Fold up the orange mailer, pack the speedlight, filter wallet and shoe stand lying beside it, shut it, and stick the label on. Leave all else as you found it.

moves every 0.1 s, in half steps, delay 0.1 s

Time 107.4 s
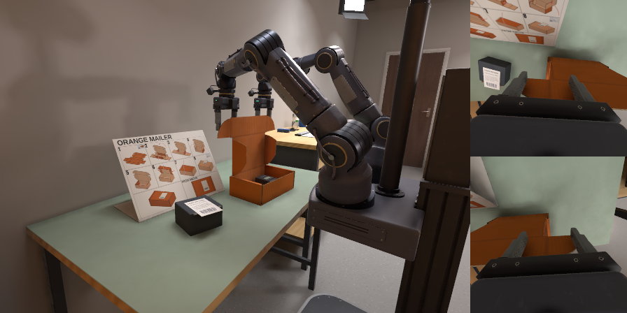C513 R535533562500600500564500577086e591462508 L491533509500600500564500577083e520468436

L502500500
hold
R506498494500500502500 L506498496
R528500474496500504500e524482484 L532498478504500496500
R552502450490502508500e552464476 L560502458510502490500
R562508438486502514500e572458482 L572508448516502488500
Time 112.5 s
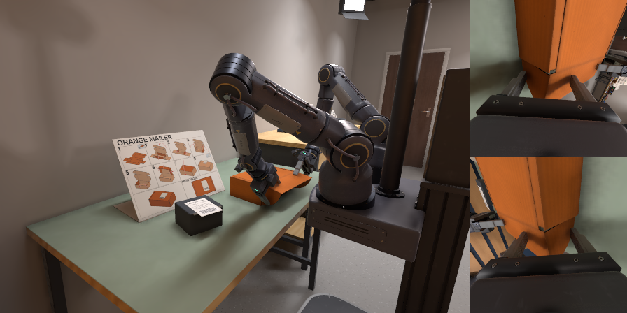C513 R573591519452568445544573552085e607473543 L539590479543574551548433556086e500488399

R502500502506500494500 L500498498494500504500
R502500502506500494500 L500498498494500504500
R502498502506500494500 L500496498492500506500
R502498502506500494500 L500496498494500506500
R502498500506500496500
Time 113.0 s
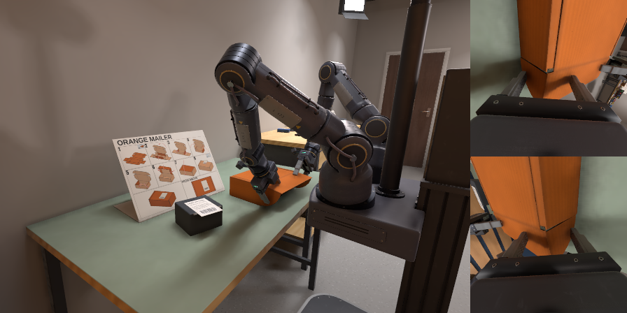C513 R573590520455572447547569555085e607471540 L538590479540579547551438560086e503483404

R502502500 L500502500
R502506500502500498500 L502506500
R502510500 L502510500
hold
hold
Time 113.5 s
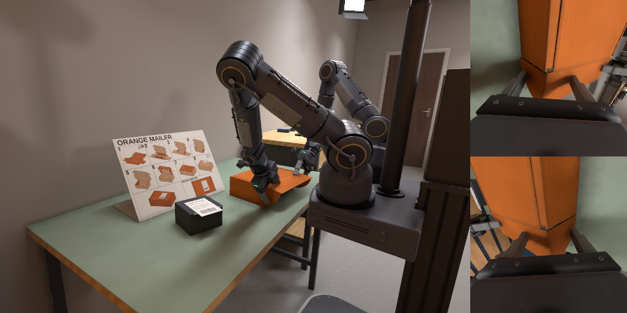C513 R573591520456573448547568556085e607471540 L539590479540578548551438559087e502484403

L500508500
hold
hold
R502502500506500494500 L502504500500500498500
R502496502508500492500 L502500502502500496497
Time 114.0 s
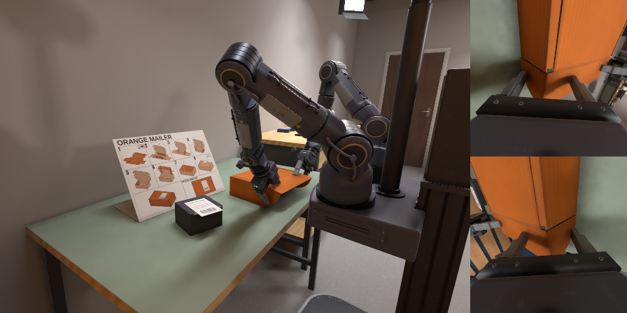C513 R573591520456573448547568556085e607470539 L538590479540578548551437559087e501485402

L502502500504498496500
R502502500502500498500 L502502500504498496500
R502504498498500500500 L502504500504500496500
R500504498496500502500 L502504500504500496500
hold
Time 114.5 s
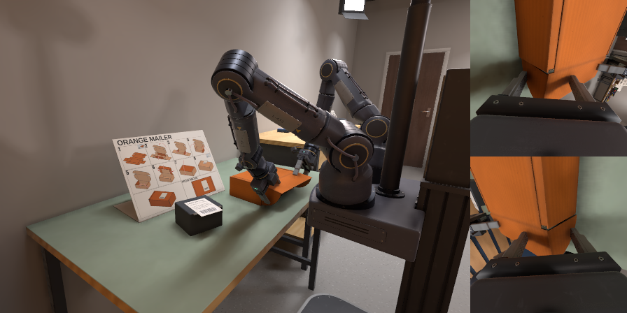C513 R573590520457574449548567557085e607470539 L539590480544573552548432556085e499490397

hold
R502500500500500500500 L502498500500500500500
hold
R502500500
hold
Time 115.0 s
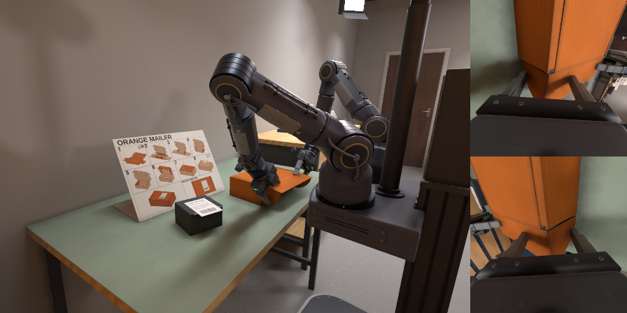C513 R573590520456573448547568556085e608470540 L539590480545572553547431555084e499491397

hold
R500502498500500500500 L500504498502500500500
R500504498498500502500 L500506500504500498500
R500504498496500502500 L500506500504500496500
R500504498496500502500 L500504500502500496500
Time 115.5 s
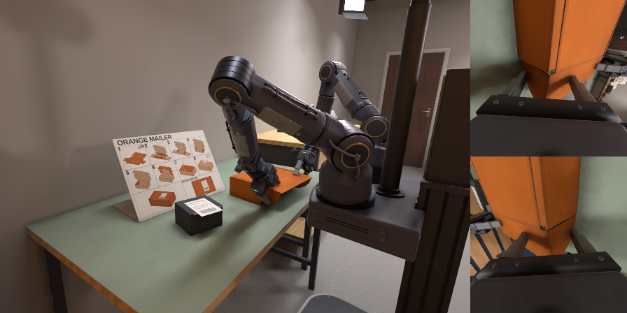C513 R573591520455571447546570554085e608472541 L539591480546570554546429553085e498494395

R500502498 L500502498498500500500
R500502498502500498500 L498500498494498506500
R502500500506500496500 L498500496492498508500
R502500500506500496500 L498500496494500506503
R502500500506500494500 L498500498494500504500
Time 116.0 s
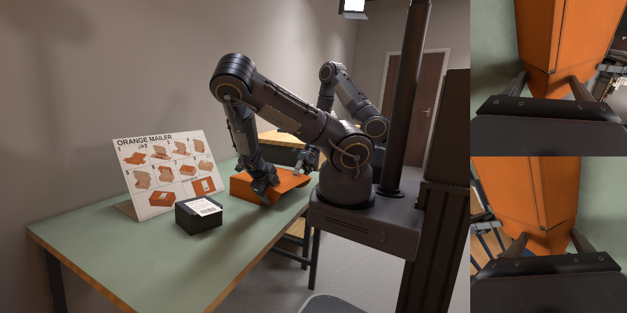C513 R573591520455572447547569555085e608471541 L539590479544573552548432555085e499490397

R502498500506500494500 L498500498494500504500
R502498500506498494500 L498498498492498506500
R502498500506498494500 L498498498492498506500
R502498500506500496500 L500498498496500504497
L502502498500500500500
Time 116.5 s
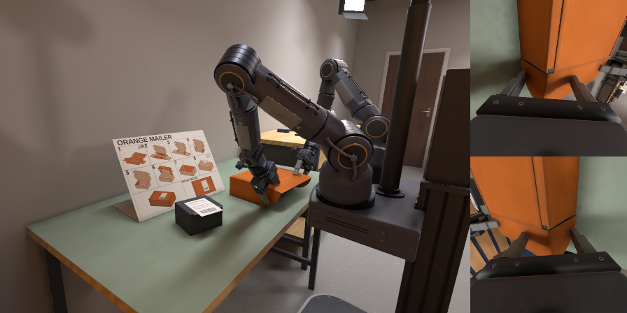C513 R573590520458576451549565558085e608468538 L538590479541577549550436559088e501485402

R500506498502500498500 L502506498
R500510498 L502510498
hold
R500508500 L500510500
hold
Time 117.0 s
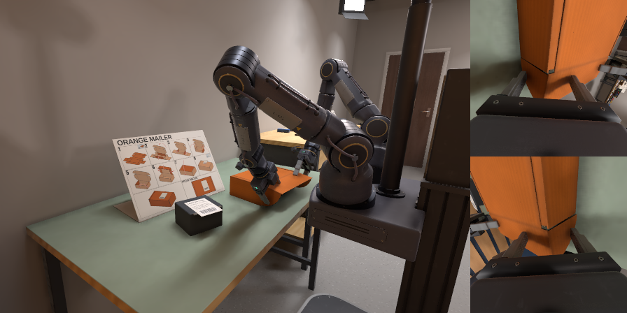C513 R573590520458576450549565558085e607469538 L538590479542576550549435558086e500487401

hold
L500508500496500502490
L500508500496500502490
hold
hold
R498504500498500500500 L496504496490498508506
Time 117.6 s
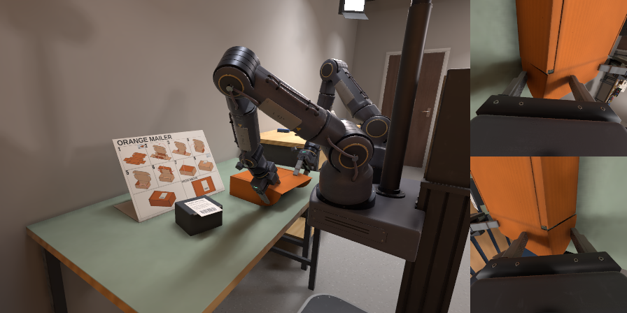C513 R573590520457576450548566558085e607469539 L539590479542576550550435557080e500487401

R496500498492500506500 L494498494486498512505
R496500496492500506500 L496500496490498506500
R498502494 L500506496498498500500
R498502494498500502500 L500508496502500496500
R498504494496500504500 L504504498504500496500
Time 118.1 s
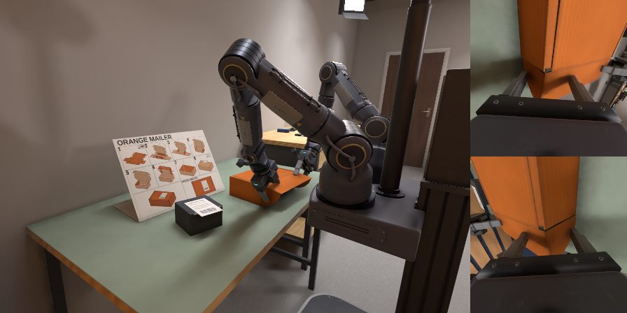C513 R573591520455571446546570554085e608472542 L538590479539579547551438560085e502483403

R498504496494500504500 L504504498504500496500
R500504498496500504500 L504504500504500496500
R500504498496500504500 L504504500504500496500
R500502498496500502500 L502504500504500496500
R500502498 L502502498498502500500
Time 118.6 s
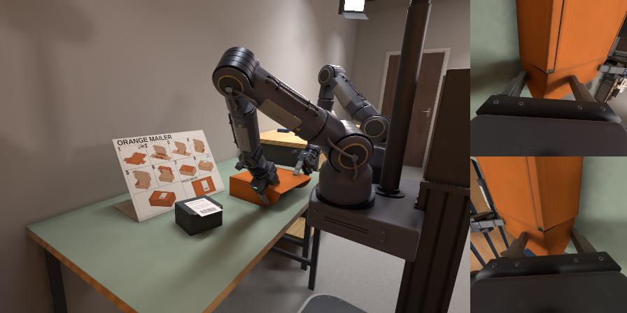C513 R572591519451566443542575550085e608475545 L538590479543575551548433557085e500489398

R500502498502500498500 L500502496494500506500
R502500500504500496500 L500500496492500508500
R502500500506500494500 L500500496492500506500
R502500500506500494500 L502500498492500506500
R502500500506500494500 L502500498492500506500
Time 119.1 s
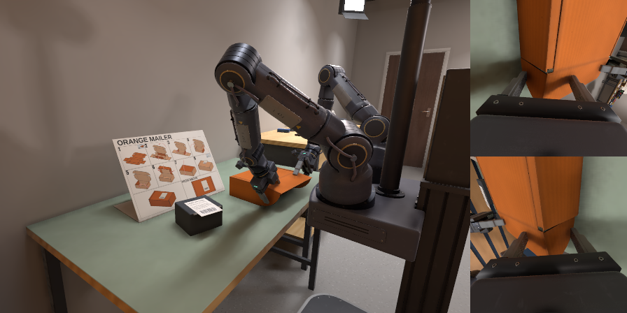C513 R572591519453568444544573552084e608473543 L538590479539579547551438560085e502483403

R502498500506500494500 L500498496492500506500
R502498500506500496500 L500498498494500504500
R502498500506500496500 L502500498
R502500500 L502502498
R502506498 L502506498
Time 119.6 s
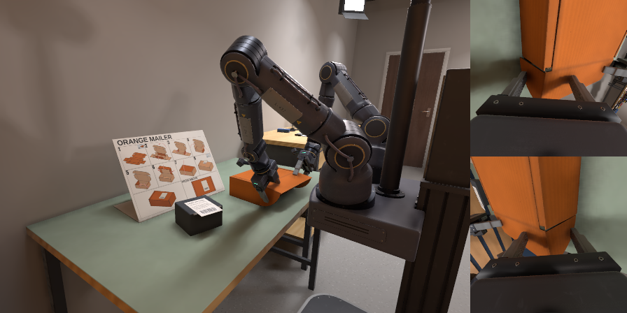C513 R573590520455572447547569555085e608471541 L538589479537581545552442562085e505479406

R500510498 L502510498
R500510498 L502510498
L502510500
R500508500
hold
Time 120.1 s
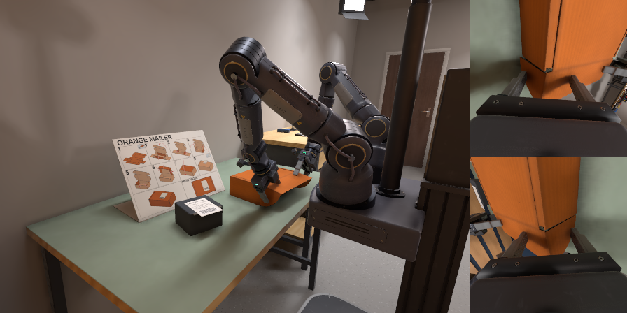C513 R573591520454571447546570555086e608472542 L538590479538581546552441561086e504481405

L502510500498500500500
R498504498504500494500 L502510500506500494500
R498500498506500492500 L502510500512500488500
R498502496 L502510498510500488500
R498506496502500498500 L502508498506500494500
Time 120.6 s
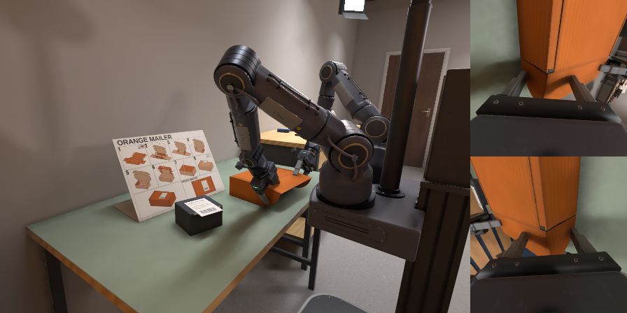C513 R573590520456573448547568556085e608471540 L538590479543574552548433556086e499490397

R498506496498500502500 L502508500504500498500
R498506496496500502500 L502506500502500498500
R498506496496500502500 L502508500502500496500
R498506496496500502500 L502508500504500496500
R498506496496500502500e490512508 L502508500504498496500
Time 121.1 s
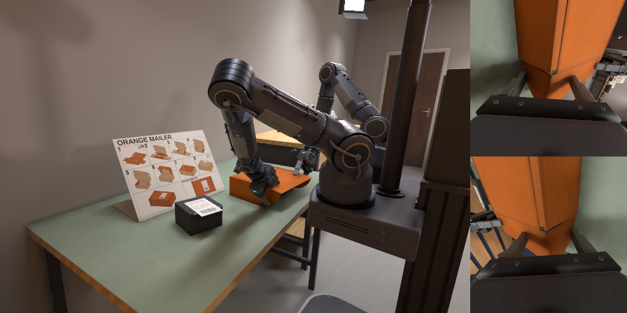C513 R572591519454570445545572553085e608473543 L538591479547569555545427552086e497496392

R498506496498500502500e490512506
Re494508502 L502506500498500502500
L500504500494500504500
R500504498504500496500 L502502498492500504500
R500504498506500494500 L500502498492498506500
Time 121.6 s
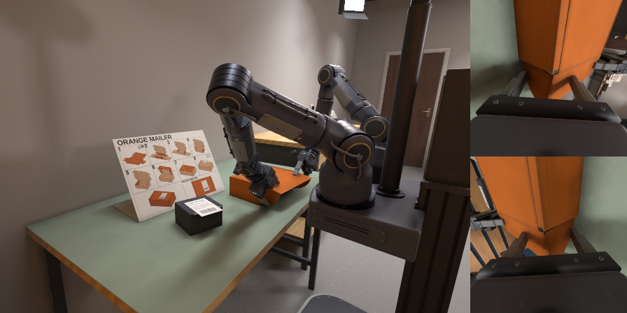C513 R572591519452567444543574552085e608474544 L538591479547569556545427552085e497495393

R502502498508500492500 L500502498492500506500
R502502498508500492500 L500502498492500506500
R502502498508500494500 L500502498492500506500
R502502498506500494500 L500500498492500506500
R502502498504500494500 L502502500
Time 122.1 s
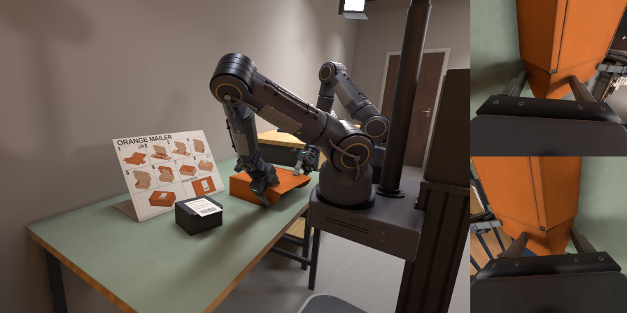C513 R572591519455572448546569555085e608471540 L538590479544573552548432556085e500489398

L502504500498500500500
R500508498 L502510500
R500512498 L502514500
R500512498
R500512500504500496500
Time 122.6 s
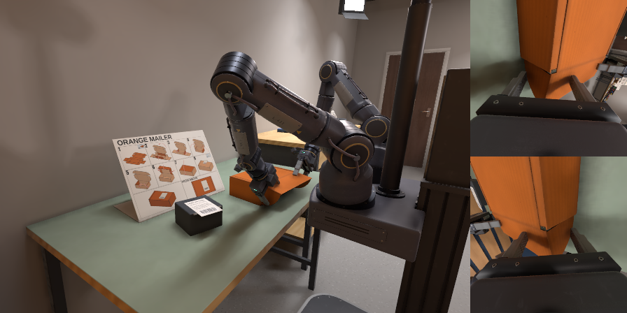C513 R573591519455572448547569555085e607471541 L538591479544573552548432555086e499491397

hold
hold
R498508500502500496500 L500508502498498502500
R498506498500500498500 L500506502500498498500
R500504498500500498500 L502506502500500498500
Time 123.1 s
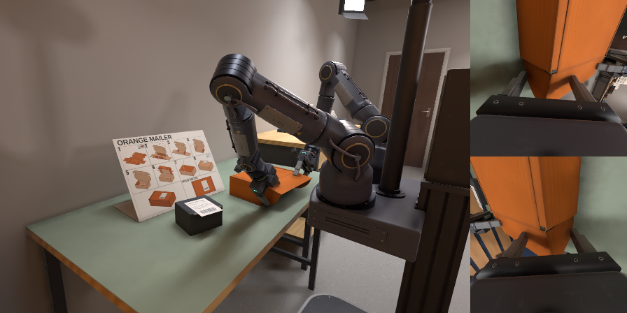C513 R572591519455572447546570555085e608472541 L538591479545571554547430554085e498493395

R500504498500500498500 L502504500498500500500
R500502498
L502502500498500500500
hold
R500500498 L502500500
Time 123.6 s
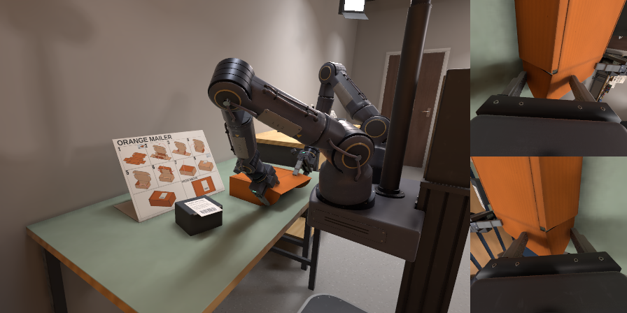C513 R572591519455571446546570554084e608472541 L538591479547570554545428553085e498494394

hold
hold
R502502498500500500500
hold
hold
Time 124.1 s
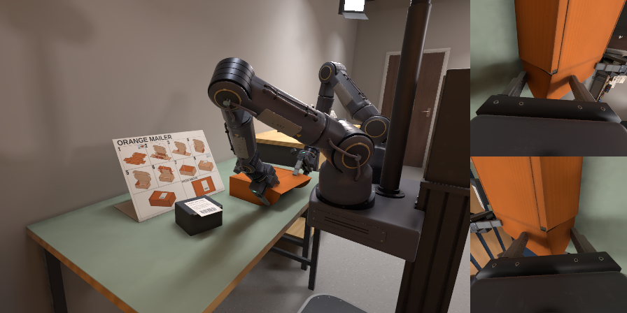C513 R572591519454571446546571554085e608472542 L538591479546570554545429553085e498494394

R502504498 L502504500
R502508498 L502508500
R502508500502500498500 L502510500498498502500
R502508500504500496500 L502508500496498504500
R502508500506500494500 L502508498494500504500
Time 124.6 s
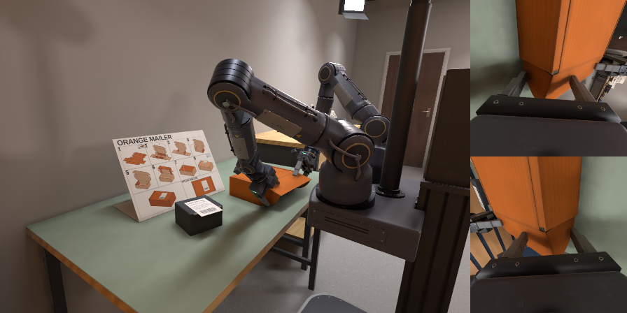C513 R572591519454571446546570554085e607472542 L538591479545571554546429554085e498494395

R502508500506500494500 L500508498494500504500
L500508500
hold
hold
R504478508514500488504
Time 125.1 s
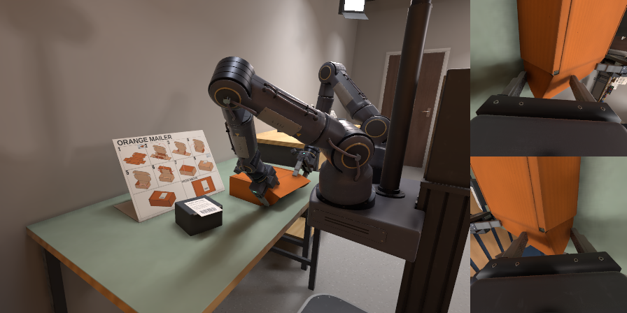C513 R572591519455572447547569555085e607472541 L538592479545571554546430554085e498493396

R504448518524500478500 L502506498494500504504
R486430524528500476500e511422388 L506506494488500510500
R464428530530500474500 L508506490482500516500
R436446522530500474500 L508504488478498520500
R416472507530500476500 L510504486478498522500
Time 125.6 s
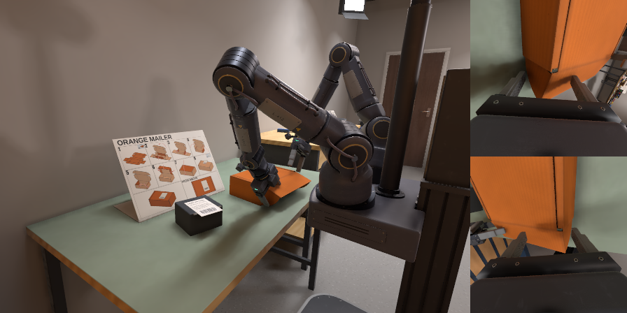C513 R565576526474591469559541569089e607455514 L539591477538580547552440561090e503483404

R406496485528500476500 L510504488478500522500
R406508469530500476500 L510502488478500522500
R424522462530500476500e409542383 L508502488478500520500
R442528464528500478500e419552387 L508502488478500520500
R470528478520500484500 L510500486478500520500
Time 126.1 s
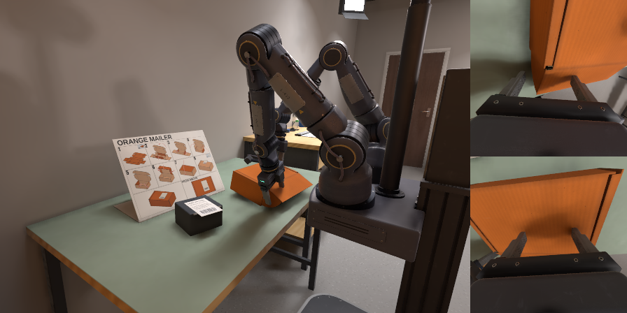C513 R542579519496600496565506576089e585464484 L541590474522592533560461569090e518466423

R492528490510500492500 L510502484478500522500
R502526498502500498500 L510502486478500522500
R508524498 L508504488480498520500
R510516498 L496522496482498524500
L486540506486498528500
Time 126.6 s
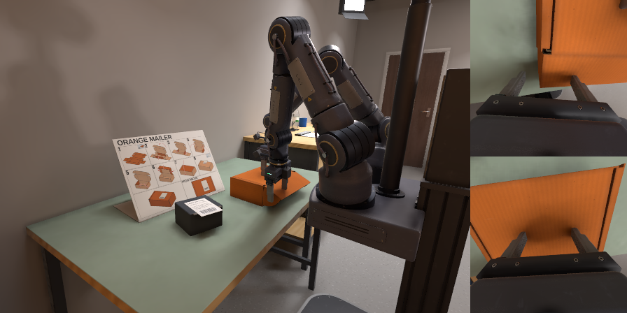C513 R540582518499600501565500576089e580468480 L542591472503598518565484575090e540458442

L474542518488498528500
L466536526490496526500
L458528534494496520500
L456516536500498512500
L464506530
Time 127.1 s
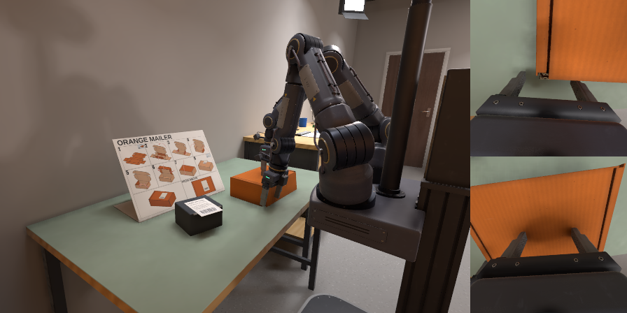C513 R540582518499600501565500576089e580468480 L533599479486598513566500575089e553464461

L474502522502498504500
L482498518
hold
hold
hold
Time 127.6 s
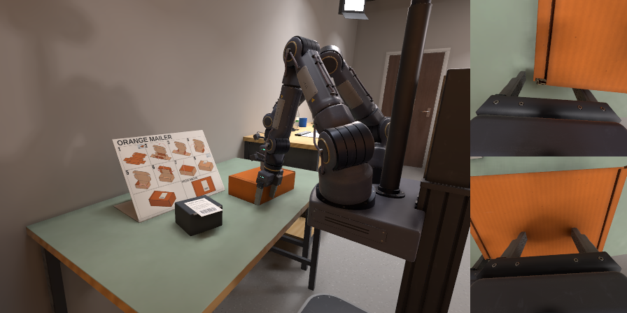C513 R540582518499600501565500576089e580468480 L531599480486598512566500575089e552465461

R512500494 L480482470502500508460
R514486500498498496460 L464466432502506516460
R514474532500500498460 L451462416500512518460
R518470566500502500460 L440462424500514518500
R521472584500504500500 L432464428498516520460
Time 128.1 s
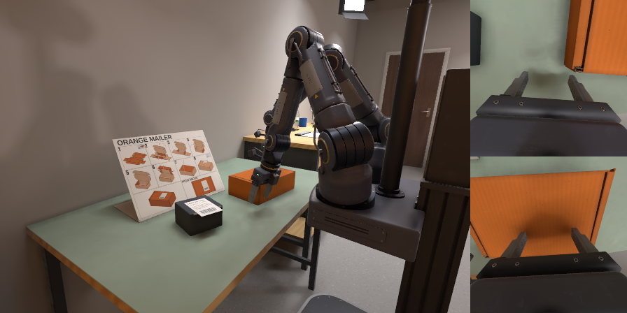C513 R543578525500600501565499576079e582466484 L520591465475596515572508569065e551459451

R521472586500504500460 L428462426496518522465
R521472582500504500465e504498544 L432462426496518522500
R521472580500504500500e502500542 L432462422496520524500
R516478562e502502534 L434462422496522526500
R510486538500502500500 L438460424496522526500
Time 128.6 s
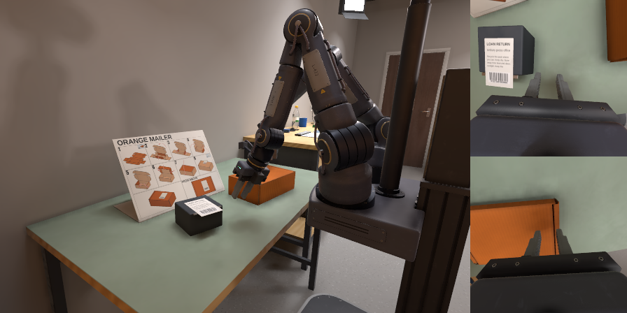C513 R547571546501600500568499574030e584465496 L500581444458589519580526554030e546453436

R506492518 L439460418496522528500e482490438
R502498504 L443462420498522528500e480494438
L448464426496524528500e480498440
R502500500 L454468432496524528500e476502450
L468478446496524528500e466512474
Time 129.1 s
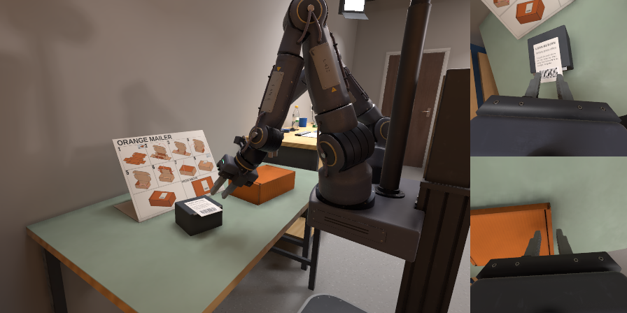C513 R548570549501600500568499573030e584465497 L484571422441575529580551532030e541452418

L478486456496524530500e452522494
L486492470498524528500e438532508
L490498476498524528500e428540510
L496504482498524528500
L500506488498524528500
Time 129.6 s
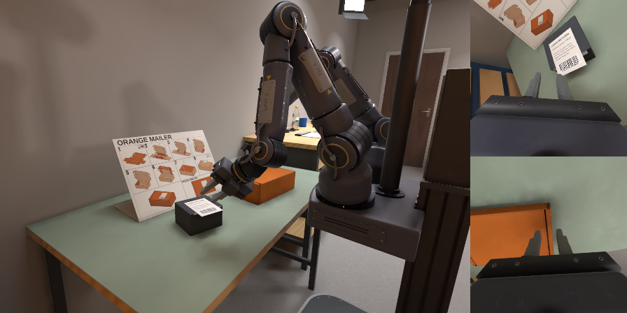C513 R548570549501600500568499573030e584465497 L481570415432561541571569515030e524461417

L504508494498524528500
L506510496498524528500
L508514498498524528500
L512516502498524528500
L514518504498526530500
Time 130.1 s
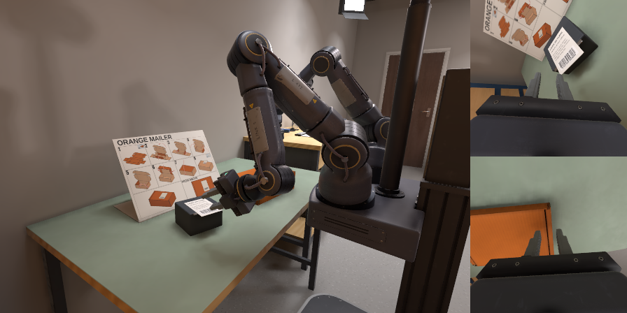C513 R548570549501600500568499573030e584465497 L482574414430543556552586498030e505479412

L514518506498526528500e454570466
L516520508496524528500e470556450
L518520510496524528500e482548436
L520522510498524528500e484546436
L520522512498524526500e490544442
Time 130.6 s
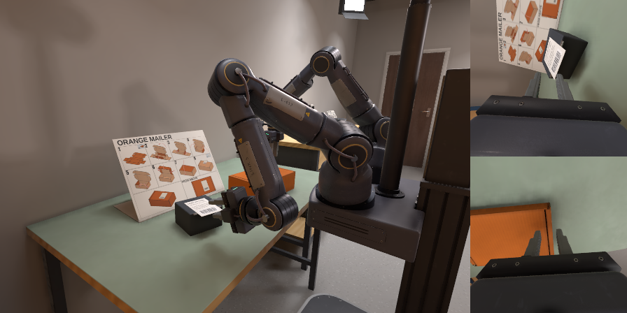C513 R548570549501600500568499573030e584465497 L486580416435527571525596487030e496495398

L516518510498520520500e494532456
L512510506498512514500e498520474
L508504504e498510490
Le500502498
hold
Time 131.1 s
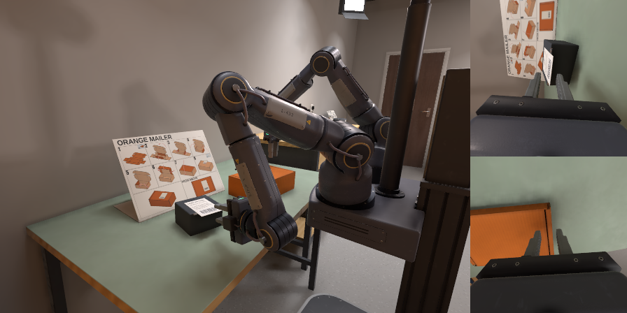C513 R548570549501600500568499573030e584465497 L488583418440521577513598484030e495501392

hold
L486504522e504488498
L470508542500502500500e506486502
L472504540
L484502524
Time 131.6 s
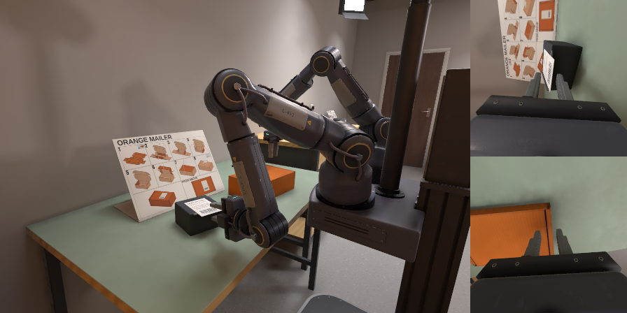C513 R548570549501600500568499573030e584465497 L483584425441521578512598484030e496499392

L494500512
hold
hold
L504498500500500500470
hold
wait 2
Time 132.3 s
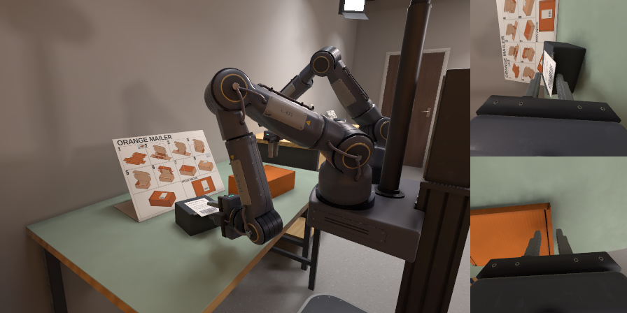C513 R548570549501600500568499573030e584465497 L482584426441521578513598484029e496498393

hold
L502498500
hold
hold
L502486500
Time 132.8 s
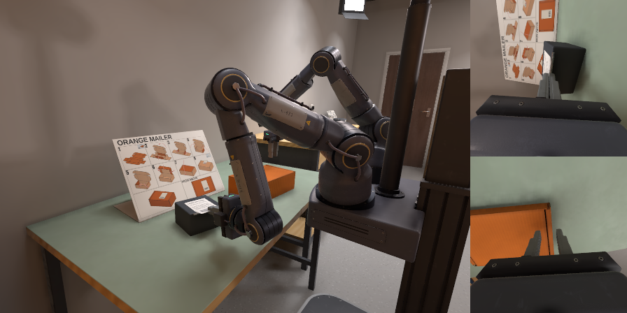C513 R548570549501600500568499573030e584465497 L482584426441521578513598484000e496498393

L502470502
L504442510
L506420524500498500500
L510432556
L515462584500498500500
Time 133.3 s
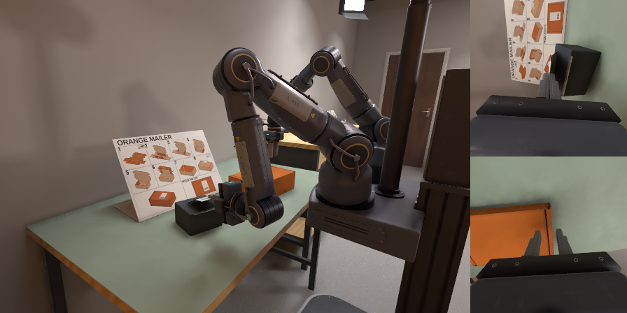C513 R548570549501600500568499573030e584465497 L483571430440521577513598484000e504482397

L517482598
L521494598500498502500
L525496598500496502500
L529496600500496500500
L533494598500496500500
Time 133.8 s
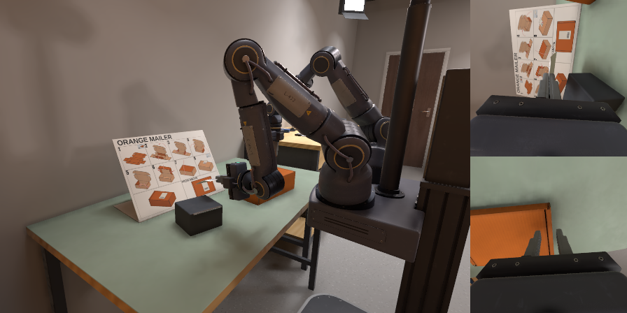C513 R548570549501600500568499573030e584465497 L488568457438521576513598484000e504480412

L535494594500496500500
L541492590500496500500
L545490590500496500500
L551490586500494500500
L559492582500494500500
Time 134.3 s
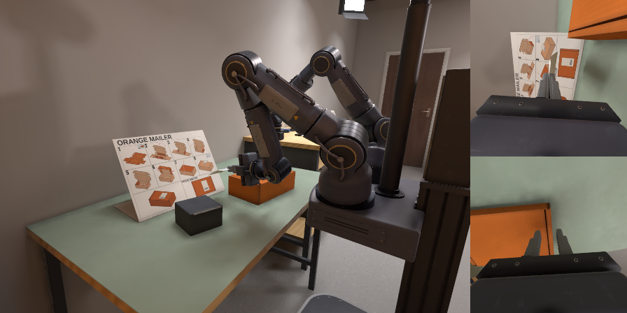C513 R548570549501600500568499573030e584465497 L498566484435521573514598485000e506483434

L566494574500496500500
L570494568500496502500
L576494568500494502500
L580496563500494500500e541524580
L582496559500494500500e542526574
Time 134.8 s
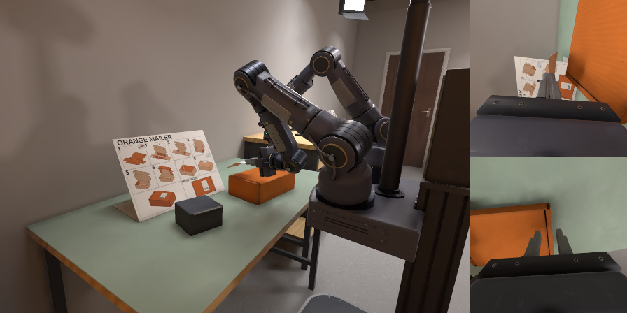C513 R548570549501600500568499573030e584465497 L517565504432521570514598485000e516488458

L580496555500496500500e548524568
L584498555500496500500e568512570
R498498494 L582502549500496500500e590496565
R476496472 L558520524496498496500e576494546
R452494448 L532540496492500492500
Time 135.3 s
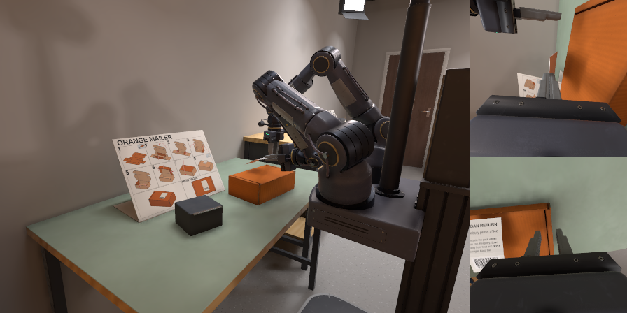C513 R547570548501600500568499573030e583465496 L539565519429521567515598485000e535491476

R440496436 L516550482492500488500
R440502436 L516552480490500488500
R446514440 L512538486492500492500
R450524446 L508524494494500494500
R470520466 L504514496
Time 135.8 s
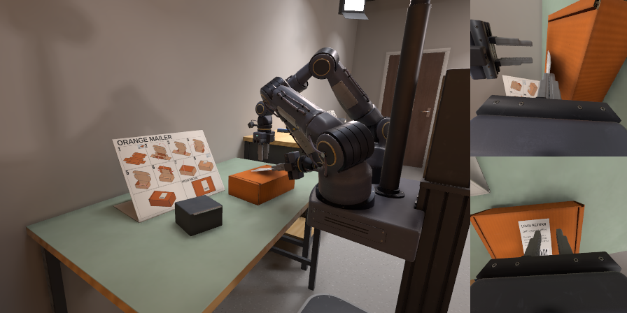C513 R531572532501600500568499573030e577470486 L544577516431533564524594477000e536497480

R492506488e492508492
Re496502496
hold
R502502500
R502522500
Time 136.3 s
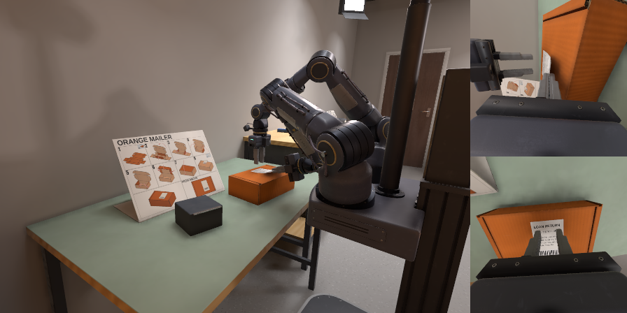C513 R529574529501600500568499573030e576471485 L544578515431534564525594477000e536497480

R502540498
R502538498
R502526498 L502498498500500500510
R502514500
R502512498
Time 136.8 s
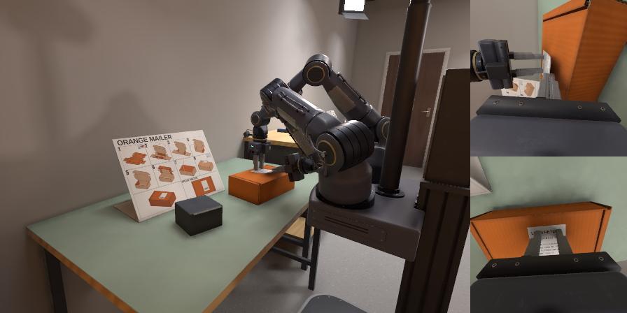C513 R529582529501600500568499573030e573475487 L544578515431534564525594477000e536497480

L502496498
L504492496
L518488484
L528484470
L512476456e520476496
